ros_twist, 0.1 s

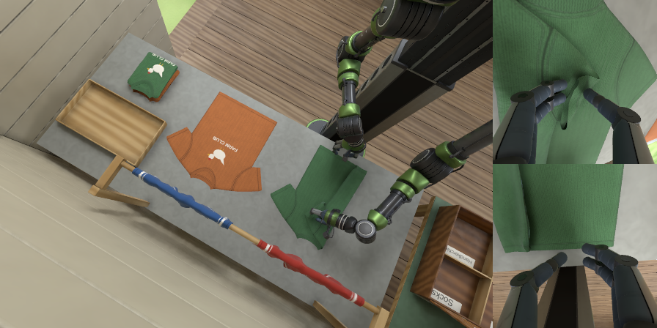R 258 -84 82, 0 0 -100, -1 -100 0, 22, tips 0 -20 145, 12 19 147, -12 19 147. L 558 -54 27, 0 -31 -95, -1 -95 31, 24, tips 0 21 145, 12 -20 147, -12 -20 146. Base. Camera 778 -353 1157, -23 -7 -97, -48 87 5

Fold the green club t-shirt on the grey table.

right_twist: {linear: {x: 0.000, y: 0.000, z: 0.000}, angular: {x: 0.00, y: 0.00, z: 0.00}}
right_gripper: {position: 0.022}
right_thumb: {thumb_x: 0.000, thumb_y: 0.000, thumb_z: 0.000}
right_index: {index_x: 0.000, index_y: 0.000, index_z: 0.000}
right_middle: {middle_x: 0.000, middle_y: 0.000, middle_z: 0.000}
left_twist: {linear: {x: -0.001, y: -0.064, z: 0.002}, angular: {x: 0.00, y: 0.00, z: 0.00}}
left_gripper: {position: 0.024}
left_thumb: {thumb_x: 0.000, thumb_y: 0.000, thumb_z: 0.000}
left_index: {index_x: 0.000, index_y: 0.000, index_z: 0.000}
left_middle: {middle_x: 0.000, middle_y: 0.000, middle_z: 0.000}
cmd_vel: {linear: {x: 0.000, y: 0.000}, angular: {z: 0.00}}
